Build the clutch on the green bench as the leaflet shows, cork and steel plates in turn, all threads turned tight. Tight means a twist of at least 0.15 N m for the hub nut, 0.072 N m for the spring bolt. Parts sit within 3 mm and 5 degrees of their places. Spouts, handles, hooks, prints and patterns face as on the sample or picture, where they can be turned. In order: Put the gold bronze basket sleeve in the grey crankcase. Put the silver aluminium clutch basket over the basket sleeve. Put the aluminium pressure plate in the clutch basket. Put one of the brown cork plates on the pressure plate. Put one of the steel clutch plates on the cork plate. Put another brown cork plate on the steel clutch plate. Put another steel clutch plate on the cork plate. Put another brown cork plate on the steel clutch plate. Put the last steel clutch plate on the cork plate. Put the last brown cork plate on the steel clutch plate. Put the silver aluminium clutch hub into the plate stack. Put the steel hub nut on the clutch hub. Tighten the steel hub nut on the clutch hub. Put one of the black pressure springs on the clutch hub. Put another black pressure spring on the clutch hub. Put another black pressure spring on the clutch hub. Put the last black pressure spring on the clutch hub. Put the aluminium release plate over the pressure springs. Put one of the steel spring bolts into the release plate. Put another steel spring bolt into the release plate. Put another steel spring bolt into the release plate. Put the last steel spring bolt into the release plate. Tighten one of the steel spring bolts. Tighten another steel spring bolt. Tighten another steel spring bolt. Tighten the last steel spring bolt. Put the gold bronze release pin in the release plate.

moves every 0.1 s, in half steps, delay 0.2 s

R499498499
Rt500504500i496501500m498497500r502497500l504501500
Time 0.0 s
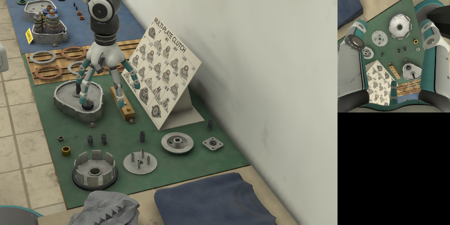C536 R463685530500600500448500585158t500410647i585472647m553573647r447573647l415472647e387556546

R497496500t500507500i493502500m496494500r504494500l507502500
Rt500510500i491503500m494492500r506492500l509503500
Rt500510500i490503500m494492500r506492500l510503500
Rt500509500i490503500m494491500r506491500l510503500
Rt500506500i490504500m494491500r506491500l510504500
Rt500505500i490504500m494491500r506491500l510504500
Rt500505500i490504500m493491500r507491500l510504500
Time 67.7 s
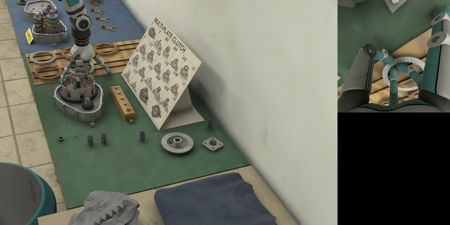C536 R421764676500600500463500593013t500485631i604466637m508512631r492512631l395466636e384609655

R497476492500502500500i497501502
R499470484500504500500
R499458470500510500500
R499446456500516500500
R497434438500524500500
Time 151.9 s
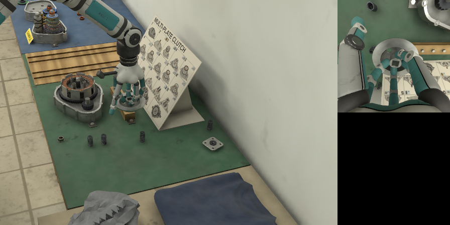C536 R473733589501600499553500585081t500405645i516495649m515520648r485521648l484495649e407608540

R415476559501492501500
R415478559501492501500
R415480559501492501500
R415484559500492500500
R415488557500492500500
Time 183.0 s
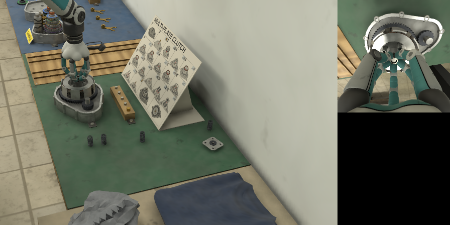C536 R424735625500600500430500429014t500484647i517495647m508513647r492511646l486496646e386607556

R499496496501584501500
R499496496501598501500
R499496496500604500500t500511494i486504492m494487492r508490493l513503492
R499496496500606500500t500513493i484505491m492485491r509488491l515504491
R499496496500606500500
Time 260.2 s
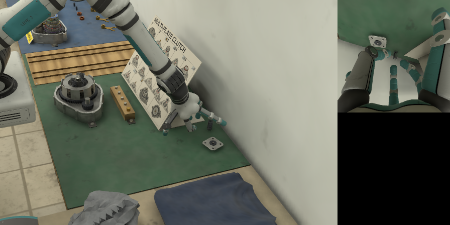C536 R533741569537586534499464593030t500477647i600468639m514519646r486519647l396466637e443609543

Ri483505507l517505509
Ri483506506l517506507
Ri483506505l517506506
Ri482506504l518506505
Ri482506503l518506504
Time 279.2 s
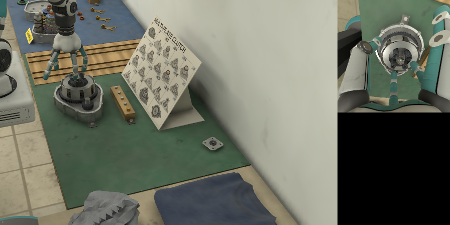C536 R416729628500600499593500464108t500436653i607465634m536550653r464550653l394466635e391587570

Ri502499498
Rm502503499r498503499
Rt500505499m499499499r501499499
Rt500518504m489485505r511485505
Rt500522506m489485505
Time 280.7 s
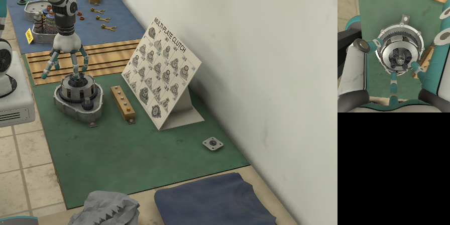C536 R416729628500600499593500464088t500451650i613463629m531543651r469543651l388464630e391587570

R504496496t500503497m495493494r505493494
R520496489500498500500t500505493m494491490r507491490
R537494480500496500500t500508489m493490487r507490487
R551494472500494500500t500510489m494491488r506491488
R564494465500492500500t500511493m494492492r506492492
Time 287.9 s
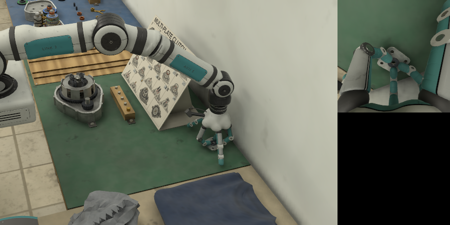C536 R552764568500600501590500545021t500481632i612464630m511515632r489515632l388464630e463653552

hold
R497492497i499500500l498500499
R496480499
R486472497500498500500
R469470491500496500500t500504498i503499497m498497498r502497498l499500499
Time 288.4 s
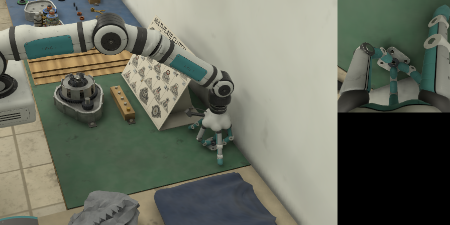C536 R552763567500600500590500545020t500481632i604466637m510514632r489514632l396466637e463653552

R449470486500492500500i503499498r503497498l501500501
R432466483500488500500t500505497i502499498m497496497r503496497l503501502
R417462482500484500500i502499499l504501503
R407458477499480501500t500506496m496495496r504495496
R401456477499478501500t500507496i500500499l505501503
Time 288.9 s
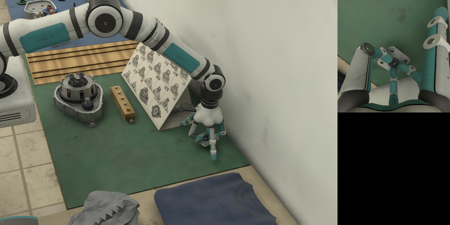C536 R542756565500600500587499550020t500481632i603467638m510514632r489514632l394466635e458636551

R400456476500478500500i499501501m496494496r504494496l505501503
R398458483501476501500t500508495i495502503l506502504
R398460494500474503500t500508494i494502504m496493495r505494495l506502504
R402466515499472501500i495501503l506502504
R408470541499470501500i495501503
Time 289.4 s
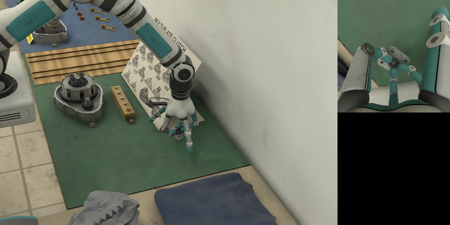C536 R519746560501600500577499564020t500482633i603467638m510514632r489514632l400467640e444611548

R414476561500470503500
R419480572500470503500
R419482575499470501500i497501501
R422480575500472500500
R422480575501472501500
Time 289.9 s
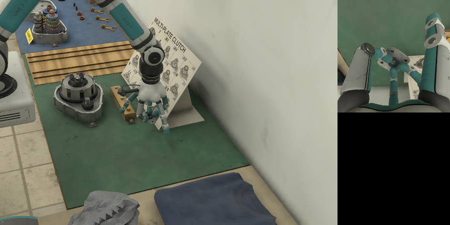C536 R492738571500600500554500584020t500482633i595469643m511514633r490514632l407470644e428598552

R421480573501472501500i496501502
R421482573501472501500
R422482572501472501500
R424482573501472501500
R422480575501472501500
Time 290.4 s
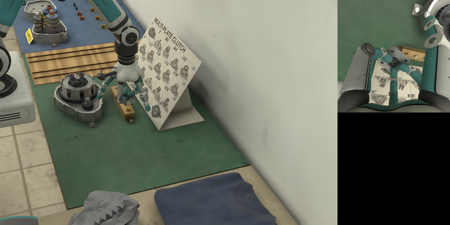C536 R473733589500600499533500594020t500482633i591470644m511514633r490514632l407470644e415591559

R419482572501474501500
R419486569501476501500
R417492564501478501500
R411502558501478501500
R414510549501480501500
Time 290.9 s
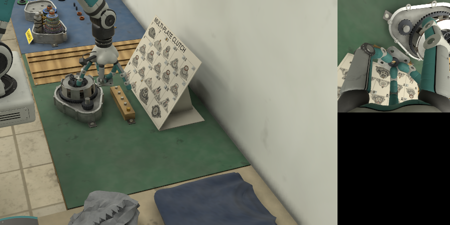C536 R450729611500600500506500600020t500482633i589471645m511514633r490514632l407470644e404588565

R424512537501484501500
R436512527501490501500
R448510521501492501500r504494495
R466506514
R486502506501498501500
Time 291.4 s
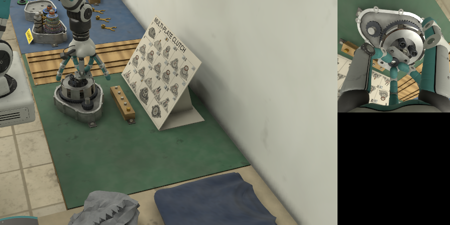C536 R428731624500600500490500599020t500482633i589471645m511514633r490514632l407470644e396588570

hold
R500498497
hold
hold
R501502496499500499500
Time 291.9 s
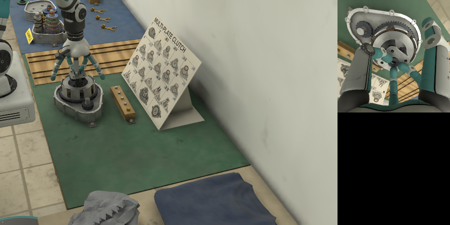C536 R424733626499600500487500599020t500482633i589471645m511514633r490514632l407470644e395588572

R500508494496500499500
R499512496
R500512497
hold
R500500497
Rt500509493m496494495r503494496
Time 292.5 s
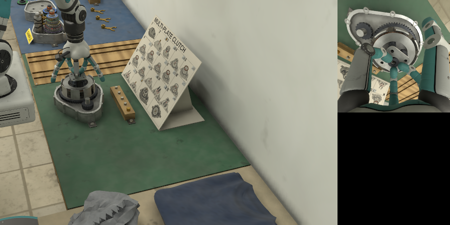C536 R424735626500600498487502599020t500482633i589471645m511514632r490514632l407470644e396590574

hold
Rt500507495m497495497r503495497
Rt500502498m499498499r501498499
Rt500499500m501500500r500501500
Rm501501500
Rt500499500r499501500
Rt500498500m501502500r499502500
Rt500496500m502503500r497503500
Rt500494500i508498496m504505500r496505500l494498496
Ri513496492m503505500l489497493
Ri518494488l485495490
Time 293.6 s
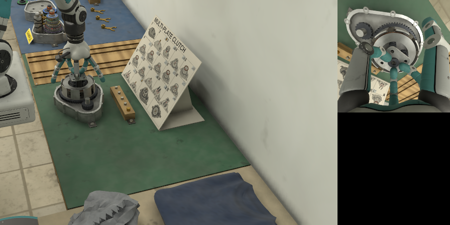C536 R424735625500600498487502599026t500478632i589471645m512516632r488517632l407470644e396590574

Ri515495490l487496490
Ri512496491
hold
Ri504499497l494498494
Rl493498494
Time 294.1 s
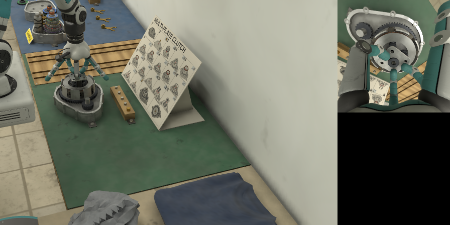C536 R424735625500600498487502599035t500474632i610464632m515520632r485520632l393465634e396590574

hold
Ri501500499l496499496
hold
R499498496l498499498
Rl496499496
Rl496499496
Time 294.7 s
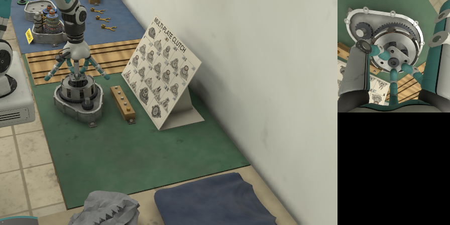C536 R424735625500600498487502599035t500474633i611464631m515520632r485520632l389464631e396590574

Rl498499498
Rl498499498
R500492497
R503482497l499500499
R517478494501508499500
R540486489501522499500
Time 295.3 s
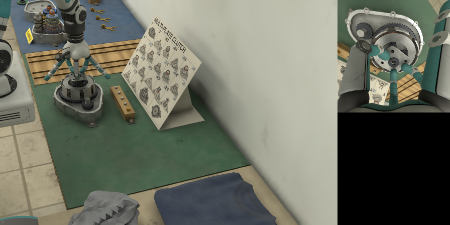C536 R424734625500600498487502599035t500474633i611464631m515520632r485520632l387463629e396589573

R565494483500536500500
R585498480500550500500
R592498479501560499500
R589498479501562499500
R582500480501564499500
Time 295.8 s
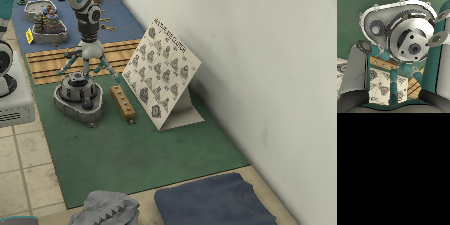C536 R440732622500600499518501598035t500474633i611464631m515520632r485520632l387464629e401590571

R578504482500564497500
R571516480499564499500
R562532480500562500500
R552548482501560499500
R540562483501554499500
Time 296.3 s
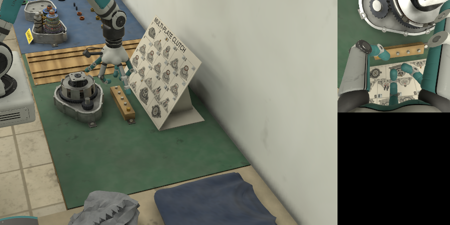C536 R461735618500600499570501571035t500474633i611464631m515520632r485520632l387464629e412594572

R528562486501542499500
R517548489500528497500
R508528492500516497500
hold
hold
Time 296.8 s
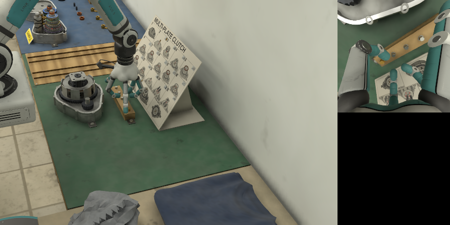C536 R470749614500600499592500538035t500474633i611464631m515520632r485520632l387464629e423603576

hold
hold
R500508497t500502500m499499500r501499500
R501518499501498501500t500505500m497496500r503496500
R501526499
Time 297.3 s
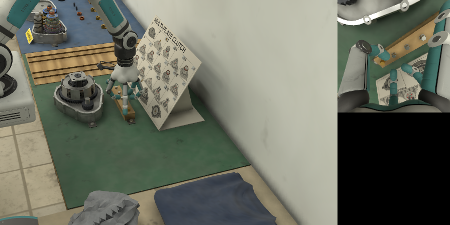C536 R470750614500600499593500537035t500474633i611464631m515520632r485520632l387464629e424604576

R499528499t500505500m497496500r503496500
R499522499t500504500m497496500r503497500
R497516497t500504498i501500499m498497498r503497498l502500502
R500512497t500501500i502499498m500499500r501499500l500499500
R500510497t500502499m499499499r501499499l501500500
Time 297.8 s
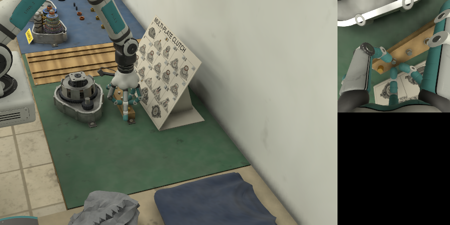C536 R470757614500600500593500538022t500481632i611464631m511515633r489515632l387464629e427608579

Rt500506497i499500500m496495497r503495497l502501502
R499500499t500501500i501500499m499500500r500499500l500500499
Rt500499502i502500498m501501502r499501502l499500499
Ri503499498m502502502
Rt500497502i504499496m502502502
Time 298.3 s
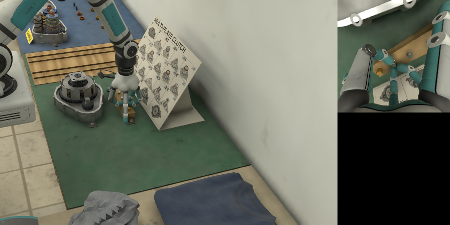C536 R470759614500600500593500538014t500485631i609465633m509512631r491512631l389464630e428610580

R497500497i503499497
Ri502499498r499502501
Rt500498501
hold
Rm501501502r499502502
R497500497
Rt500500501m500500501r500500501
Rt500504500m498496500r502496500
Rt500505500m497496500r503496500
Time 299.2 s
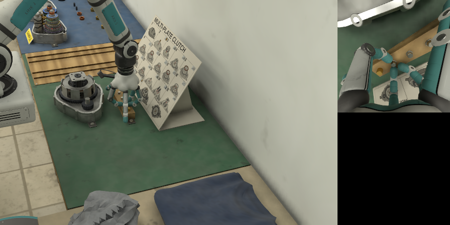C536 R470758614500600500593500538019t500482632i613463629m510514633r490514633l388464629e428610580

Rt500505500m497496500r503496500
Rt500505500m497496500r503496500
Rt500505500m497496500r503496500
Rt500501500m500499500r500499500
Rt500502498i498501502m499499498r501498498l502500502
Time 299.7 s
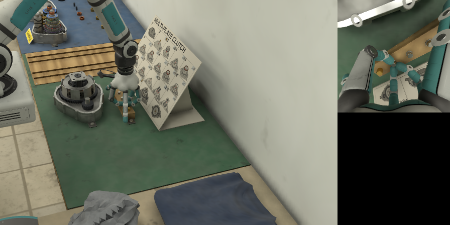C536 R470758614500600500593500538008t500488633i613463629m507510633r493510633l388464629e428610580

Rt500503497i494502505m498498497r502497497l505501504
Rt500503497l506502505
Ri494502505r502498498l506502505
Ri494502505l506502505
Ri494502505l506502505
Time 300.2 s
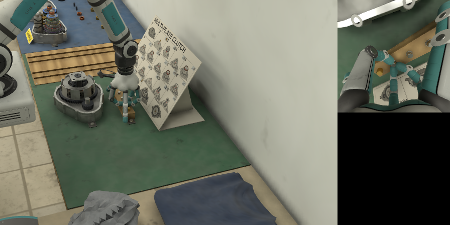C536 R470758614500600500593500538008t500488633i608465633m507510632r493510633l392465633e428610580

Ri494502504l506502504
R497494497i494502504l506502504
R497486497i494502504l506502504
R499478499i494502504l506502504
R499478499
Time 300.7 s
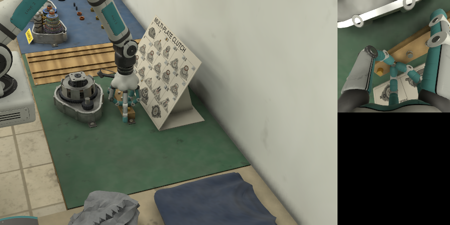C536 R470758614500600500593500538008t500488632i600468639m507510632r493510632l401468639e428609579

R499478499
R499476499
R493470504
R486460508
R470446516
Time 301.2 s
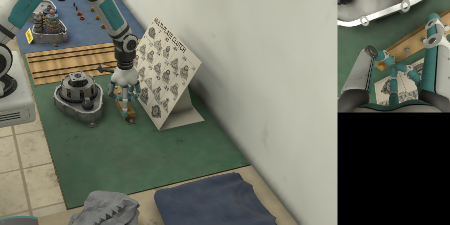C536 R470752615500600500593500538008t500488632i595469643m507510632r493510632l406469643e426606578

R453434518500498500500
R436432516500486500500
R422438513500472500500
R411448510501460501500
R407458508501456501500
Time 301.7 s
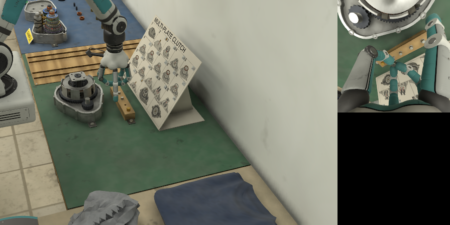C536 R458737619500600500590500544008t500488632i595469643m507510632r493510632l406469643e414596574

R409468508499460501500
R417478510499466501500
R435490508500476503500
R456496507501486501500
R477498503501494501500
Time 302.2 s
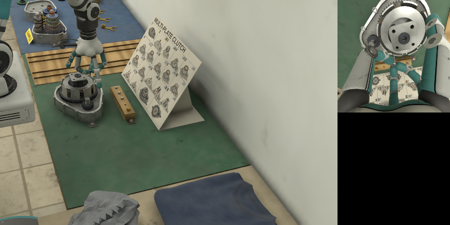C536 R435728622500600500569500573008t500488632i595469643m507510632r493510632l406469643e399588568

hold
hold
R500498497500500500500
hold
R500500497
R500506500497500503500
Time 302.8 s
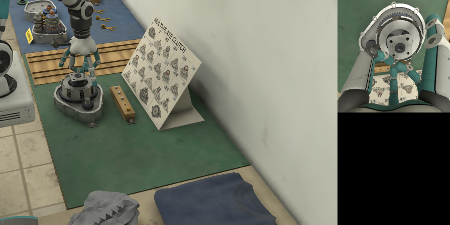C536 R431728623499600500566500575008t500488632i595469643m507510632r493510632l406469643e396587568

R500512500493498504500
R499518499
R499520499
R499520496
R499516496
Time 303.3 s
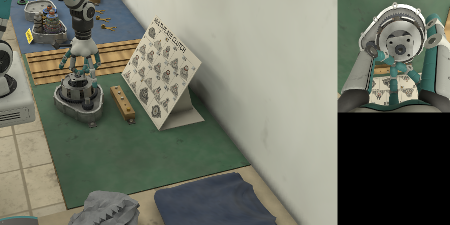C536 R431731623498600497565504576008t500488632i595469643m507510632r493510632l406469643e398589571

hold
R499500499
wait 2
Rt500502499m499499499r501499499
Rt500501500m500499500r500499500
Rt500499500m500501500r500501500
Rm501501500r499501500
R500500497t500498500m501502500r499502500
hold
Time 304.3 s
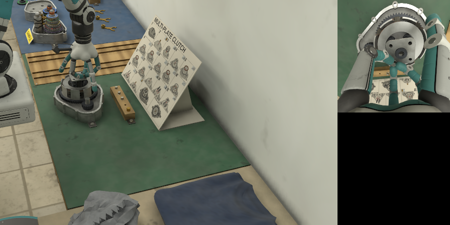C536 R430734623498600497565504576008t500487633i595469643m507510633r493509632l406469643e399590573

Rt500497500m501502500r499502500
Ri502499499m501502500r499502500l498499499
Rt500499500i510497493m501502500l490497493
Ri512496492m501501500l488496492
Ri511496492l488496491
Ri510497492l490497492
Rl493498494
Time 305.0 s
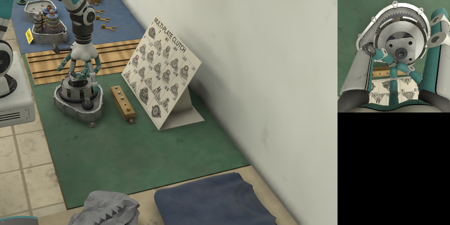C536 R431735623498600497565504576016t500484633i604466637m509513632r491513632l396466637e399590573

hold
Ri504499496
R500492497
R503480497500502500500i503499497l499500499
R518480499500506500500i504499496
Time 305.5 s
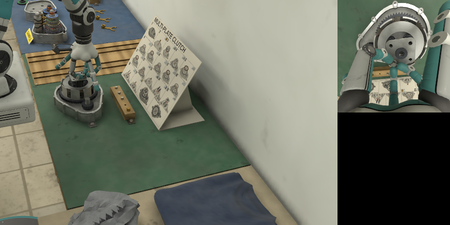C536 R431734623498600497565504576016t500484633i610464632m509513632r491513632l388464630e399590573

R544488501501512499500i503499497
R568504503501522499500i503499497
R583520504500530497500
R588536506501534496500
R585548503503536497500
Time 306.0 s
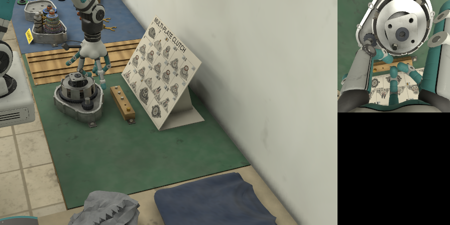C536 R441733624498600498574503567016t500484633i611464631m509513632r491513632l387464629e402591572

R576552497503536497500
R568552494501530496500
R552544493501522496500
R537534494503514497500
R521520496503508497500
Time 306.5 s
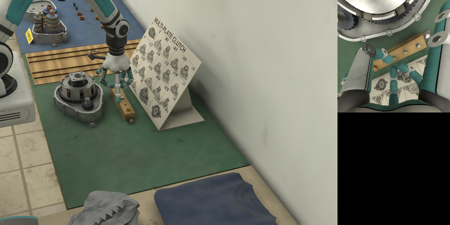C536 R463746624499600499591501542016t500484633i611464631m509513632r491513632l387464629e418602580

R508508494
hold
hold
hold
R499510499
R497524497499500501500
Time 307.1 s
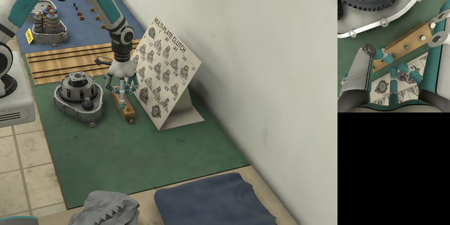C536 R467750624501600500593499537016t500484633i611464631m509513632r491513632l387464629e422606581

R497530497
R497528497
R499522496
R500518497
hold
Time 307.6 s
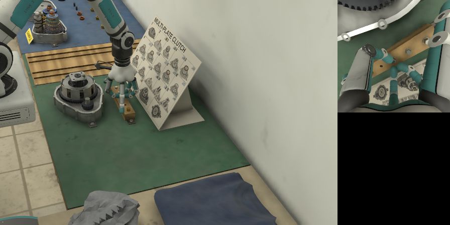C536 R467755624500600499593500537016t500484633i611464631m509513632r491513632l387464629e425610583

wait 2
Rt500501500i502499498m499499500r501499500
Rt500505500m498496500r503496500
hold
Rt500505500m497496500r503496500
Rt500499500m497496500r499500500
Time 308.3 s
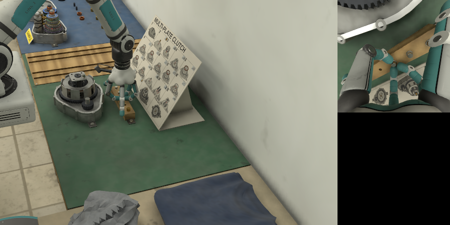C536 R467759624500600499593500537013t500486632i612464630m509512632r492512632l387464629e426611584

Rt500502499m499499499r501499499l501500501
Rt500504497i497501503m499498497r502497497l505501504
Ri494502505m499499498l506502505
Ri493502506l506502505
Ri494502505r502497498l506502505
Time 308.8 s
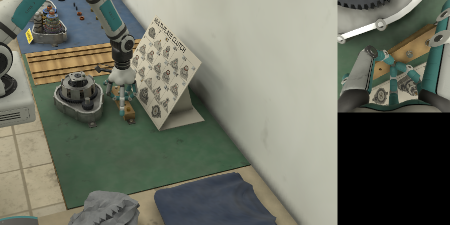C536 R467758624500600499593500537008t500488633i612464630m507509632r492510633l388464630e426611584

Ri494502505l506502505
Ri495502504l506502504
Rl506502504
Ri499500501l506502504
R499492499i499500501l506502504
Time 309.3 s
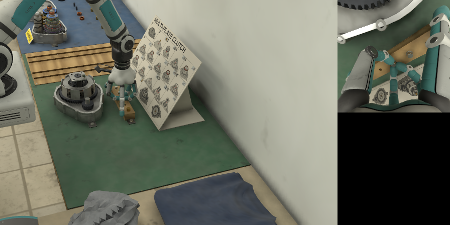C536 R467758624500600499593500537008t500488633i603466638m507510632r493510633l398467638e426611584

R499482499
R500476497i500501500l504501502
R499476496
R497476497
R494474500500496500500i499500501
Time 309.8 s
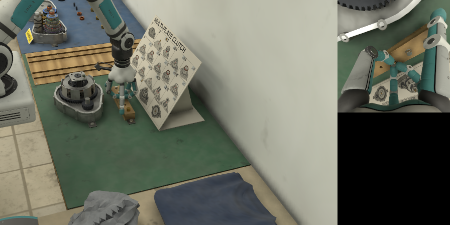C536 R467756624500600499593500537008t500488633i601467639m507510632r493510633l405469642e424609583

R489464503500490500500
R479454504500484500500
R466434508500472500500i501499499
R450422510500460500500
R435422508500450500500
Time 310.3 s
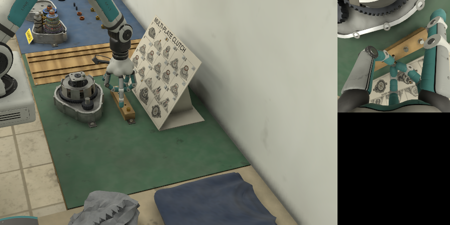C536 R464747624500600499590500544008t500488633i601468640m507510632r493510633l407469643e420604580

R421432506500446500500i499500500
R414440504501444501500
R409448503500444503500i497501502
R405456501499442501500i496502503
R405466501499444501500
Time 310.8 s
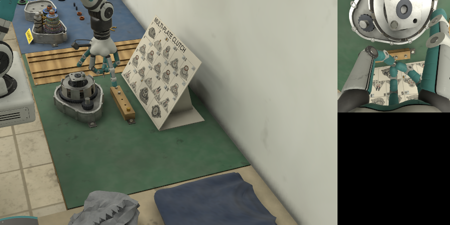C536 R446729627501600500562500579008t500488633i600467639m507510632r493510633l407469643e403591572

R411488501499448501500
R422512501499456501500i499500500
R445528501501468501500
R467530501501482501500
R487520499500492500500i498500501
